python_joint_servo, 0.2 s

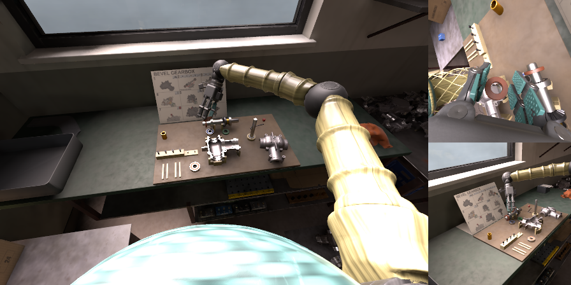R joints 88 20 81 63 129 89 -13, 830 20 152, -48 36 -80, 63 -49 -60, 46. Torso joints 709. Base. Head -2 49. Camera 128 -3 734, 66 -2 -75, -3 -100 0
arm.servo_j([1.533, 0.342, 1.422, 1.100, 2.247, 1.546, -0.221])
arm.gripper.move(0.046)
torso.move(0.709)
base.move(0.000, 0.000, 0.000)
head.move(-0.031, 0.851)

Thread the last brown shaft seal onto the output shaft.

arm.servo_j([1.554, 0.399, 1.385, 1.115, 2.263, 1.485, 0.017])
arm.gripper.move(0.035)
